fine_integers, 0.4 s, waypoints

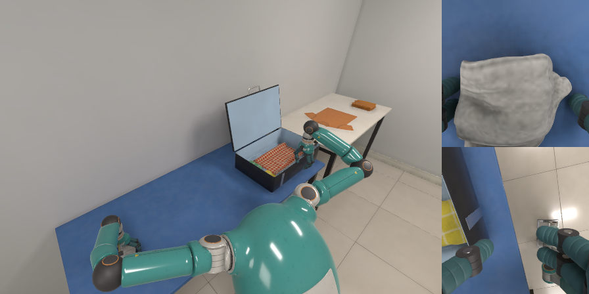R 296 -456 252, 0 0 -100, -100 0 0, 41, tips 0 -30 145, 12 28 146, -12 29 147. L 437 534 17, 1 0 -100, 12 99 0, 103, tips 0 61 146, 12 -59 147, -12 -60 147. Base. Camera -284 415 1011, 72 -42 -56, -51 -86 -1
29641,-45614,25224,22217,-22192,-60,4067,0,-2954,14530,1152,2785,14640,-1151,2862,14716,43702,53409,1743,1861,31294,-57,10331,0,6089,14557,1151,-5928,14682,-1151,-5977,14671,0,0,0

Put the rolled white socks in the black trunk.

29641,-45618,25219,22217,-22192,-60,4071,0,-2985,14537,1151,2795,14633,-1151,2915,14739,43691,53384,1840,1862,31288,-60,7716,0,4789,14557,1151,-4580,14681,-1152,-4516,14670,3,-14,0
